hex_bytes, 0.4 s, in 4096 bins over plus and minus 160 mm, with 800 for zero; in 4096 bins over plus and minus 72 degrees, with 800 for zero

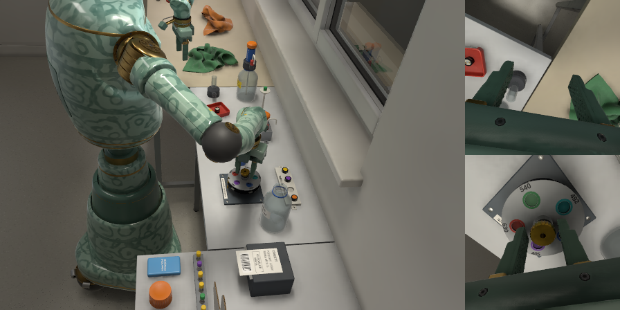R 116 923 975, 1 100 0, 94 -1 -35, 38. L -140 808 1530, 0 100 1, -38 -1 92, 70. Camera 1004, 5 66 75, 100 -8 0

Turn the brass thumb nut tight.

7FD7FF8038008062AFA728008008008008008005CC
